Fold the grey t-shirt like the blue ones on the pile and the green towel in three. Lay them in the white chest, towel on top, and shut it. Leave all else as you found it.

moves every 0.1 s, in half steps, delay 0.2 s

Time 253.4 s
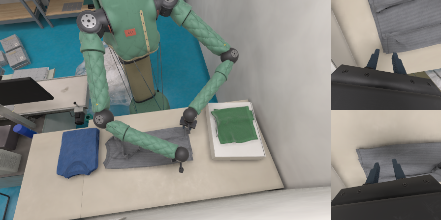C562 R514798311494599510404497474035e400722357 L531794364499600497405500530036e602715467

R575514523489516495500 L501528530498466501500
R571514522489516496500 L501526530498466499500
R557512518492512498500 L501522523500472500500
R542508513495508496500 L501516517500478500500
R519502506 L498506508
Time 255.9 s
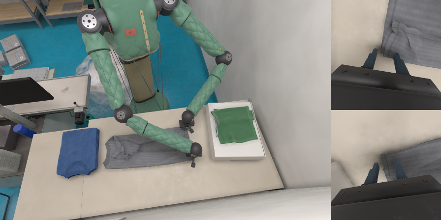C562 R538820316500600500400500491039e426730369 L531820373500600500401500489046e598730476

hold
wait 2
R498498501
R498500501 L498500501
R498502501 L498502501
R498502501 L498502501
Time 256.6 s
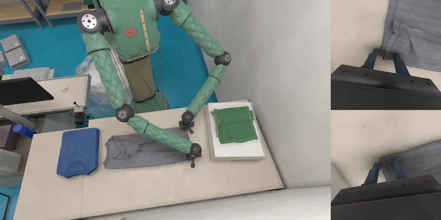C562 R538823316500600500400500491039e428732370 L531823373500600500401500488046e596732476

R497502503 L498502501
R497502503 L498502501
R498504501 L498502501
R498504501 L498502501
L498502501
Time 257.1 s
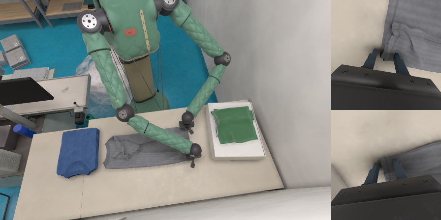C562 R538824317500600500400500491039e428732371 L531824373500600499401500488046e596732476

hold
hold
R496504501500500500493 L498502501501502498493
hold
R494502500501500498487 L493502502500500500485
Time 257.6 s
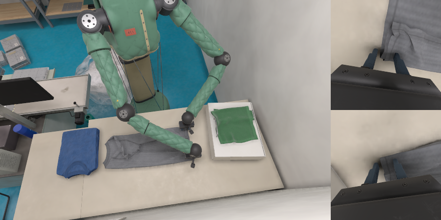C562 R538825317500600499400499491040e429732371 L531824373500600499401500488046e596732476

R491502501 L493502502
R491502501501500498493 L493502502501500498493
R491504501 L491502501
R491504501501500498493 L493504502501500498492
L493504502
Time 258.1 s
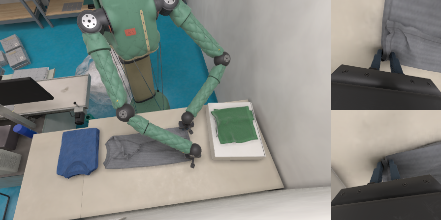C562 R538825316499600500400499490020e428732371 L530824373500600500401500489023e595733476

R491504501500502500496 L493502502500500500494
R491504501 L493502502
R491502501500500500495 L495504503501500498495
R491504501 L493504502501500498495
R491504501 L491502501
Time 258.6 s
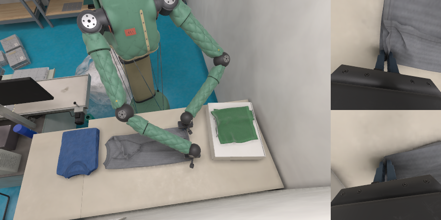C562 R537825316500600500400500491008e427732371 L529824373500600499401499489010e595733475

hold
L495504503
L497504503500500500490
hold
hold
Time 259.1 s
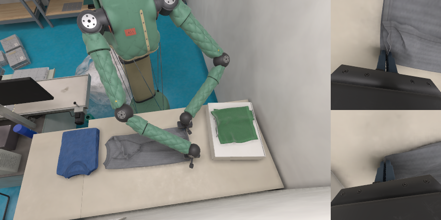C562 R536825316500600500400500490003e426733370 L528824373500600500401500488005e594733475

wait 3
R493502502 L497500503
R489492501499500502500 L493492502501500502500
R483478501499500504500 L489478501501502504500
R475460501498500508500 L484462499500502508500
R470450501499500510500 L477454499498502508500
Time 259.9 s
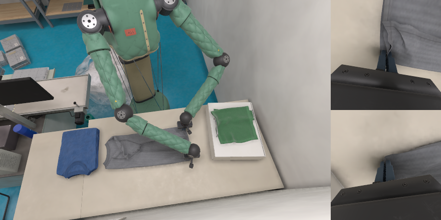C562 R535824316499600500400499490003e426733370 L527824373499600500401499489004e594733475

R468446501500500508500 L471450499496502507500
R466448500500500508500 L469450499496502507500
R465450500501500509500 L465450498495500509500
R465454498502500507500 L465452498495500509500
R463454497500500506500e486480483 L463454497496500505500e497494482
